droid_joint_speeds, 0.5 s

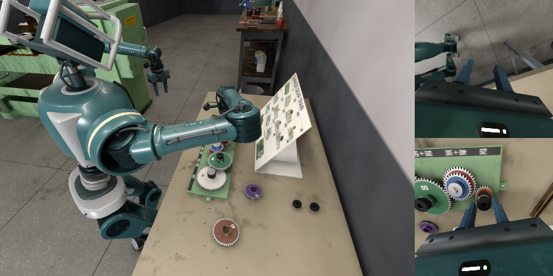R joints 102 38 -110 98 -82 76 -82, 473 -166 84, -1 1 -100, 64 77 0, 36. L joints 119 61 -122 112 -79 80 -44, 419 292 132, 0 0 -100, 100 0 0, 46. Torso joints 392. Base. Camera -33 -674 687, 47 59 -66, 77 -64 -3

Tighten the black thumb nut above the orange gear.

[-0.06, 0.01, 0.08, 0.00, -0.05, 0.06, -2.19, 0.67, 0.00, 0.00, 0.00, 0.00, 0.00, 0.00, 0.00, 0.58, -0.002, 0.000, 0.000, 0.000]
